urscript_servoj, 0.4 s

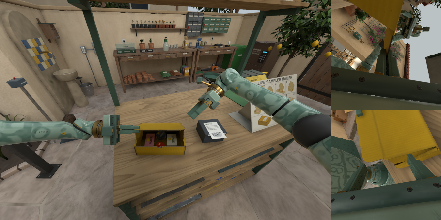R joints 90 32 -72 65 165 -111 0, 545 -115 208, -35 71 -62, 83 -8 -56, 88. L joints 107 54 -128 102 12 59 159, 474 113 193, 2 -100 -1, 61 0 79, 2. Torso joints 285. Base. Head 0 37. Camera 174 0 514, 80 0 -60, 0 -100 0
servoj([1.5641, 0.5567, -1.2571, 1.1308, 2.8765, -1.9425, 0.0017]) # right
rq_move(50) # right
servoj([1.8588, 0.9364, -2.2297, 1.7722, 0.2086, 1.0279, 2.7692]) # left
rq_move(250) # left
set_torso([0.285])
set_base([0.000, 0.000, 0.0000])
set_head([0.0007, 0.6483])

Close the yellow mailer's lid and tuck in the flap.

servoj([1.4366, 0.2241, -0.9204, 0.8916, 2.7660, -2.2236, 0.2296]) # right
servoj([1.8561, 0.9351, -2.2294, 1.7704, 0.2106, 1.0273, 2.7688]) # left
rq_move(255) # left
set_base([0.000, 0.000, 0.0002])
